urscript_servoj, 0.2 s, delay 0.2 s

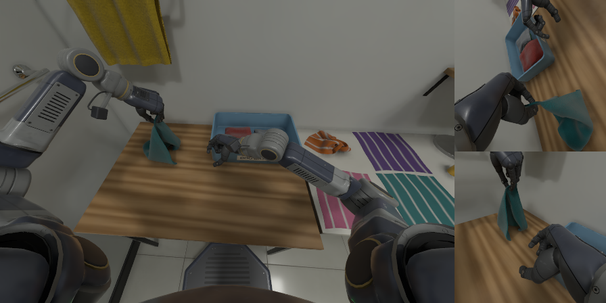R joints 40 55 -82 111 53 -53 47, 432 55 165, -13 55 -83, 88 45 15, 27, tips 15 18 124, 15 76 125, 6 44 74, -10 40 66, -21 39 59. L joints 56 84 -66 85 94 -83 -58, 538 262 248, 28 21 -94, -20 97 16, 0, tips 17 -38 123, 17 -54 124, 7 -45 63, -10 -43 56, -22 -41 51. Torso joints 501. Base. Head 0 52. Camera 109 1 615, 61 0 -79, 0 -100 0
servoj([0.6896, 0.9606, -1.4311, 1.9417, 0.9312, -0.9254, 0.8244]) # right
rq_move(182) # right
set_thumb([0.015, 0.018, 0.124]) # right
set_index([0.015, 0.076, 0.125]) # right
set_middle([0.006, 0.044, 0.074]) # right
set_ring([-0.010, 0.040, 0.066]) # right
set_little([-0.021, 0.039, 0.059]) # right
servoj([0.9809, 1.4744, -1.1508, 1.4871, 1.6470, -1.4521, -1.0098]) # left
rq_move(255) # left
set_thumb([0.017, -0.038, 0.123]) # left
set_index([0.017, -0.054, 0.124]) # left
set_middle([0.007, -0.045, 0.063]) # left
set_ring([-0.010, -0.043, 0.056]) # left
set_little([-0.022, -0.041, 0.051]) # left
set_torso([0.501])
set_base([0.000, 0.000, 0.0000])
set_head([0.0003, 0.9083])

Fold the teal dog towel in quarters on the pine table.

servoj([0.7148, 0.9262, -1.4496, 1.9376, 0.9393, -0.9106, 0.8200]) # right
set_thumb([0.015, 0.017, 0.124]) # right
set_middle([0.007, 0.044, 0.075]) # right
servoj([0.9564, 1.5915, -1.0785, 1.5056, 1.6908, -1.5133, -0.9585]) # left
set_thumb([0.016, -0.047, 0.120]) # left
set_index([0.018, -0.046, 0.121]) # left
set_middle([0.007, -0.044, 0.063]) # left
set_little([-0.021, -0.041, 0.051]) # left
set_torso([0.503])
set_base([0.000, 0.000, 0.0003])
